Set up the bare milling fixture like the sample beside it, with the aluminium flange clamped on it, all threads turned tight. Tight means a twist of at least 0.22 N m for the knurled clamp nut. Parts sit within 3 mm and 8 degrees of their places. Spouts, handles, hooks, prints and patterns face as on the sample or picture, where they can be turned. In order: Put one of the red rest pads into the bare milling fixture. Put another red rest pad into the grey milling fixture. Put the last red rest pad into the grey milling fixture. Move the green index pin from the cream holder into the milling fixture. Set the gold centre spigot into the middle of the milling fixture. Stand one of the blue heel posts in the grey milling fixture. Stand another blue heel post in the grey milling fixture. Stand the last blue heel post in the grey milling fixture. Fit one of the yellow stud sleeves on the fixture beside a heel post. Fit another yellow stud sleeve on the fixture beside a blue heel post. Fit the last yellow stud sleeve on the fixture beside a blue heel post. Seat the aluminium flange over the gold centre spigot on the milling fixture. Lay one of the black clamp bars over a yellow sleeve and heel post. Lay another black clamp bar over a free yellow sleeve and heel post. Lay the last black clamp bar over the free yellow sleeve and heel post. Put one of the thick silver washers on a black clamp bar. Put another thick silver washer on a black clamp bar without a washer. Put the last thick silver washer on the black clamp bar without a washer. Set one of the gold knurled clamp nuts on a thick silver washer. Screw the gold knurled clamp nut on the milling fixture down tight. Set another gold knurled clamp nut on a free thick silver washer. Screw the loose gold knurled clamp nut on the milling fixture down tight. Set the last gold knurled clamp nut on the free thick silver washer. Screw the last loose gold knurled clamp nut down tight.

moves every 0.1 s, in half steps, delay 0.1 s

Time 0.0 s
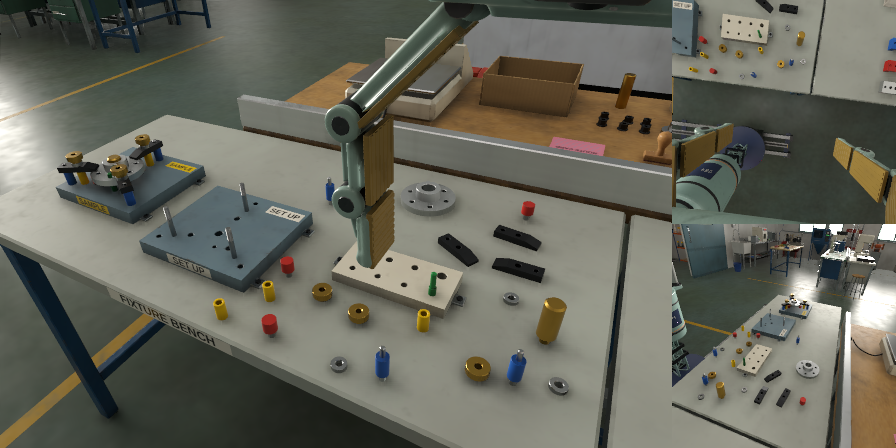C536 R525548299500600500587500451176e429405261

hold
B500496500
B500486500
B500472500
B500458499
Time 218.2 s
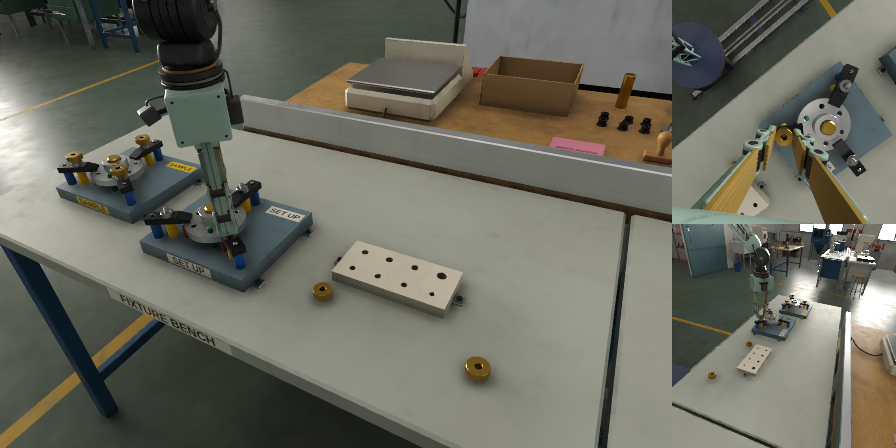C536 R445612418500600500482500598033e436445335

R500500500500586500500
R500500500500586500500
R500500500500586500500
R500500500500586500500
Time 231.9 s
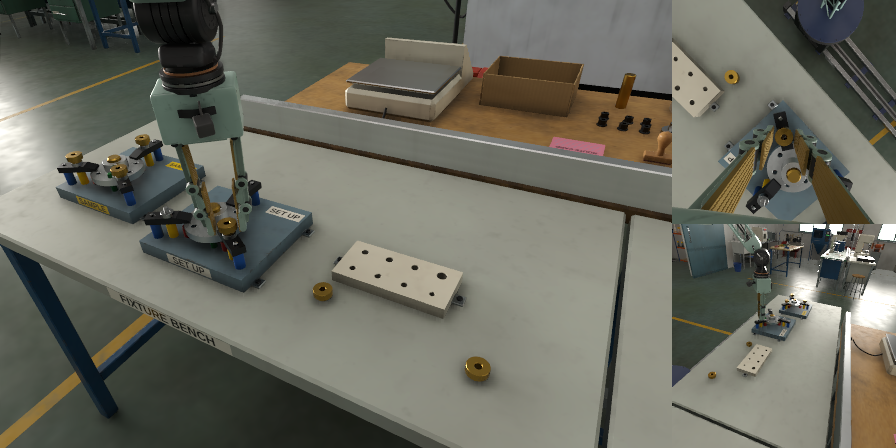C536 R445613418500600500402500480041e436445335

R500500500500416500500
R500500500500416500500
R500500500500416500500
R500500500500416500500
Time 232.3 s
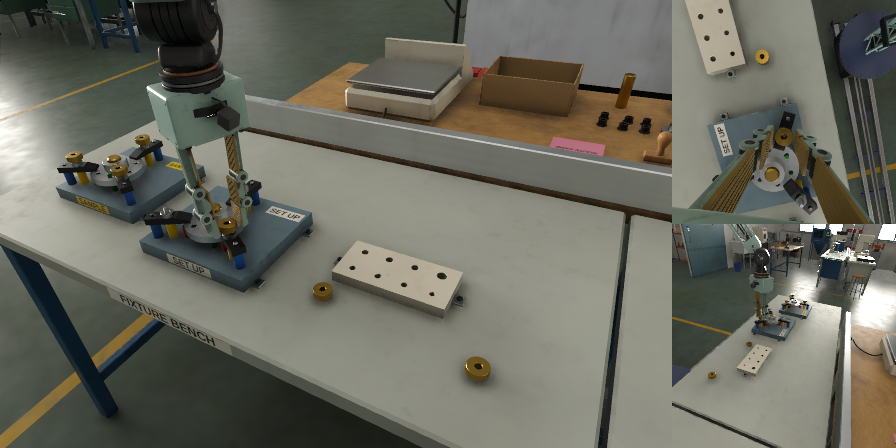C536 R445613418500600500427500432041e436445335

R500500500500416500500
R500500500500416500500
R500500500500416500500
R500500500500416500500
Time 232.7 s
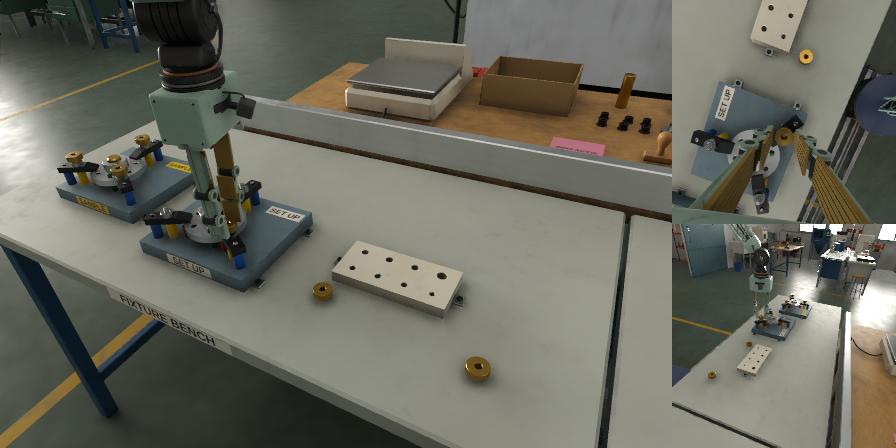C536 R445613418500600500479500402041e436445335

R500500500500416500500
R500500500500416500500
R500500500500416500500
R500500500500416500500
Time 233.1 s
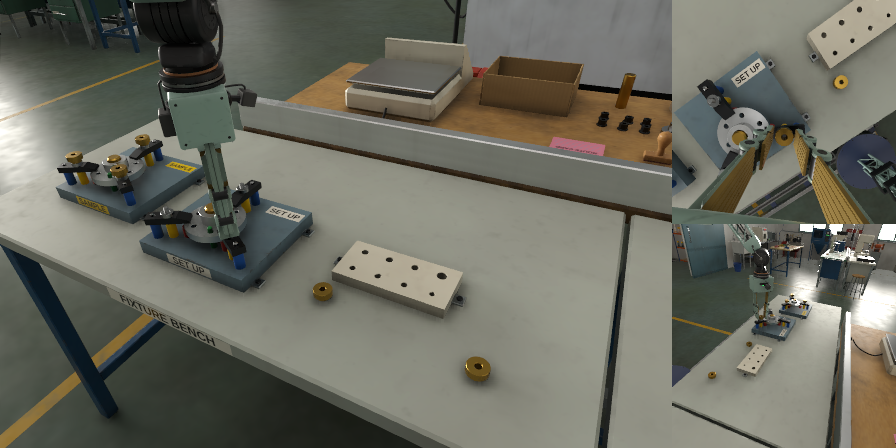C536 R445613418500600501538500407041e436445335

R500500500500414500500
R500500500500414500500
R500500500500416500500
R500500500500416500500
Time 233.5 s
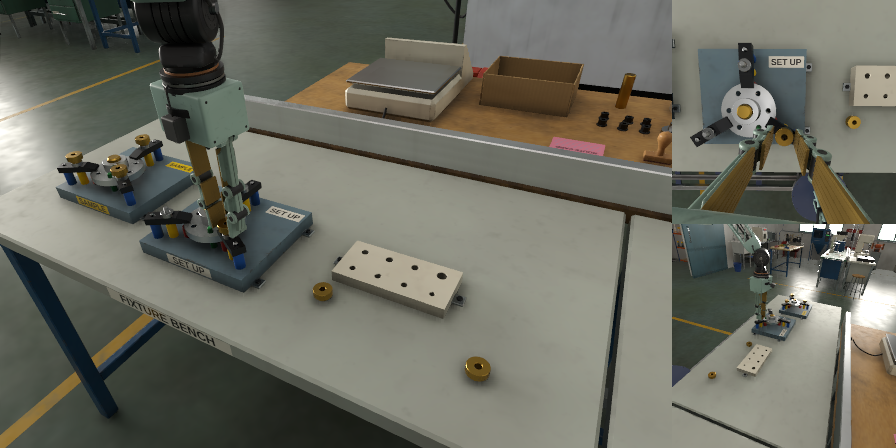C536 R445613418500600501584501446041e436445335

R500500500500416500500
R500500500500416500500
R500500500500416500500
R500500500500416498500
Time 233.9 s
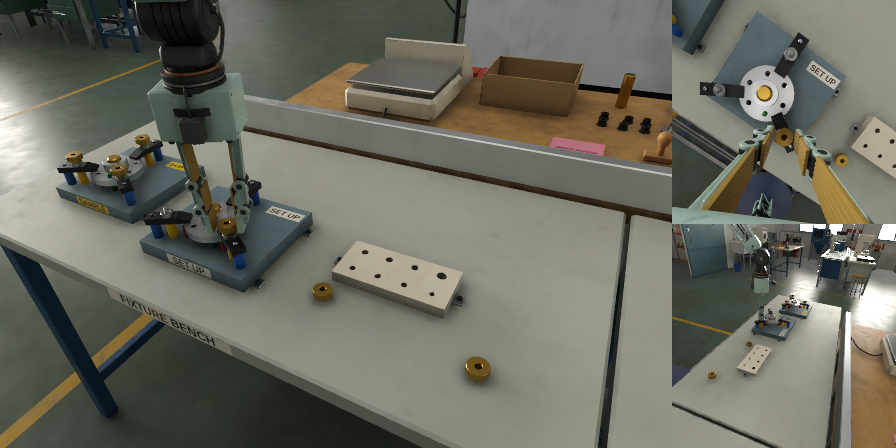C536 R445613418499600500600501503041e437445335

R500500500500416498500
R500500500500416500500
R500500500500416500500
R500500500500416500500
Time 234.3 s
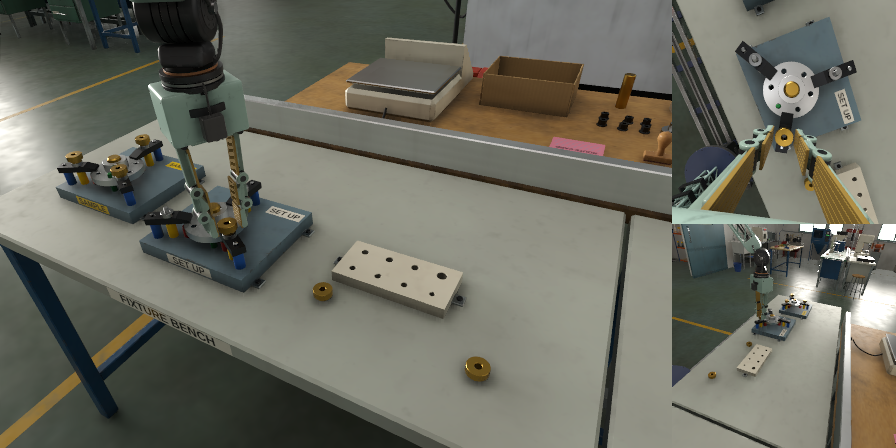C536 R445613418500600500580500560041e436445335

R500500500500416500500
R502500500500416500500
R500500500500416500500
R500500500500416500500
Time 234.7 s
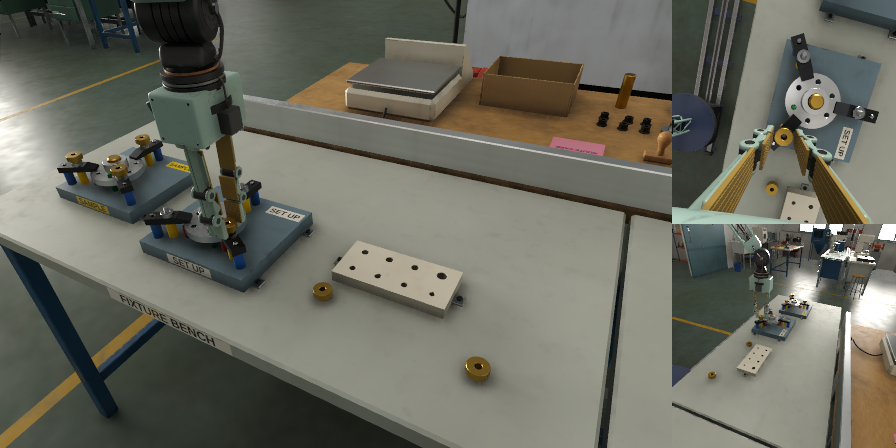C536 R445613418500600500532500595041e436445335

R500500500500416500500
R500500500500416500500
R500498500500416500500
R500500500500416500500
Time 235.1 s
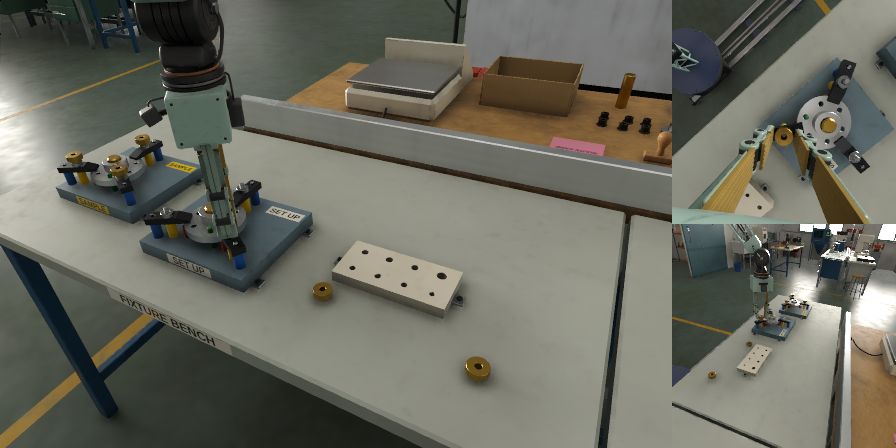C536 R445613418500600500473500596041e436445335

R500500500500416500500
R500500500500416500500
R500500500500416500500
R500500500500422500500
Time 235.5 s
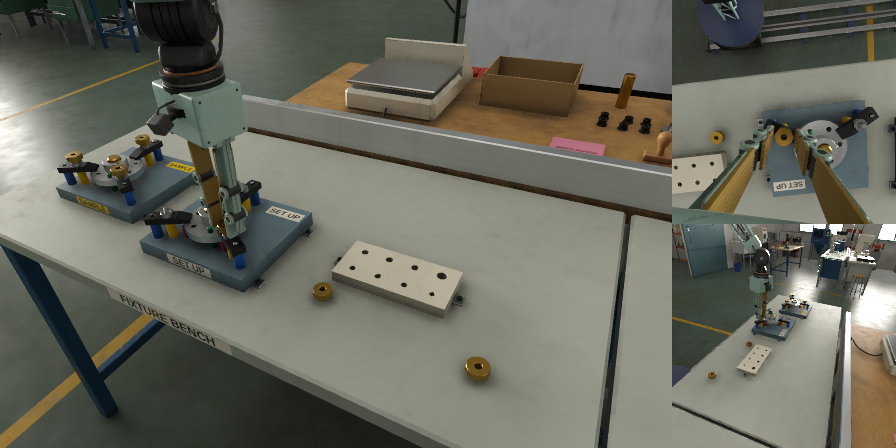C536 R445613418500600500423500564041e436445335

R500500500500450500500
R500500500500480500500
hold
R500500500500502500478
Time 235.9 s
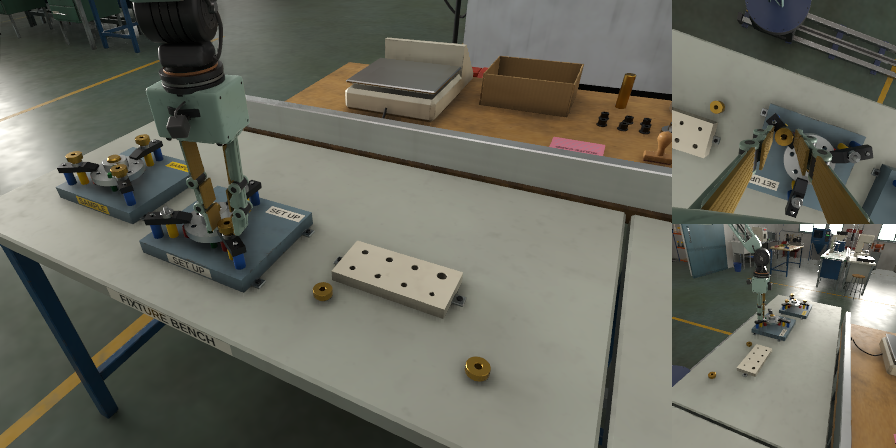C536 R445613418500600500405500531041e436445335

hold
hold
hold
hold
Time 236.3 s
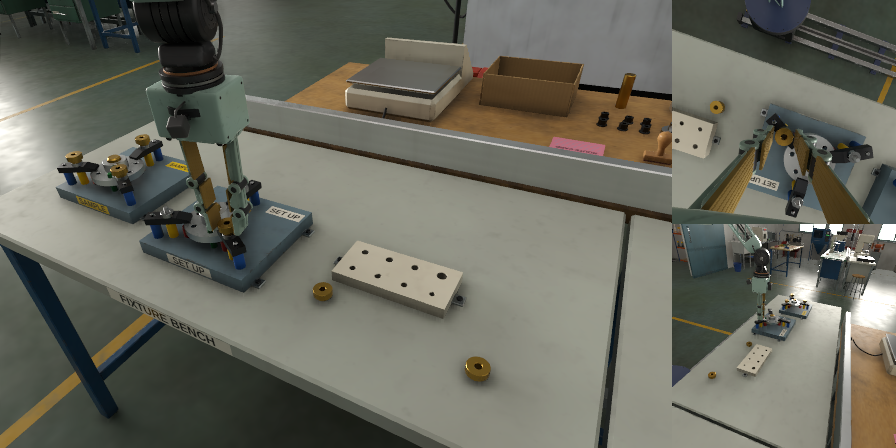C536 R445613418500600500405500531041e436445335

hold
hold
hold
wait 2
R500500500500534500500
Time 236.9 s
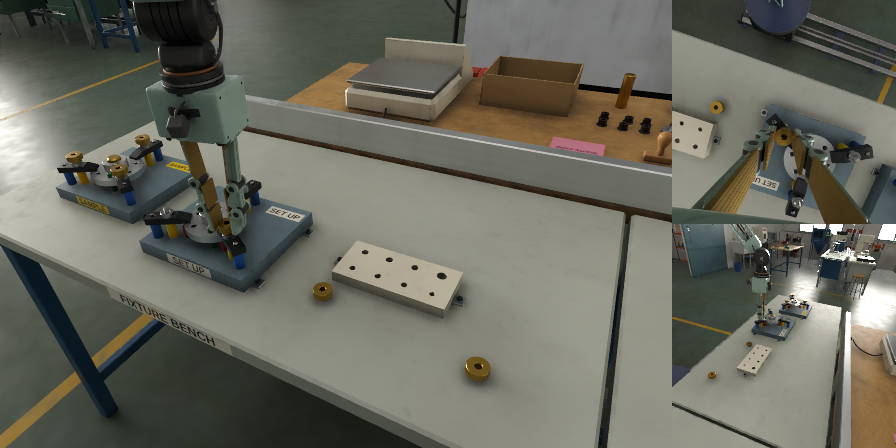C536 R445613418500600500405500531032e436445335

R500500500500568500500
R500500500500586500500
R500500500500586500500
R500500500500586500500
